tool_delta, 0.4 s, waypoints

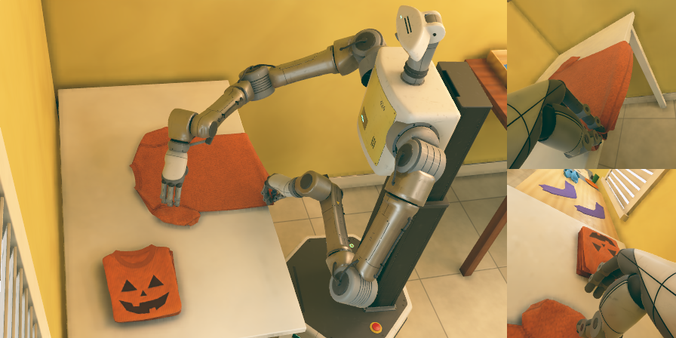R -60 1474 1251, 0 100 -4, -17 -4 -98, 40, tips 14 22 134, 25 79 135, 6 79 135, -11 80 132. L 256 1560 1346, -11 99 9, 77 14 -62, 0, tips 18 -47 133, 28 -57 137, 3 -51 135, -12 -50 131. Base. Camera 2365, 9 72 68, 99 -12 0

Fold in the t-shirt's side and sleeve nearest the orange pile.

R499527503500499500499t500500500 L500500500500500500500t504466481i491525488m502510493r500498500 B500500500
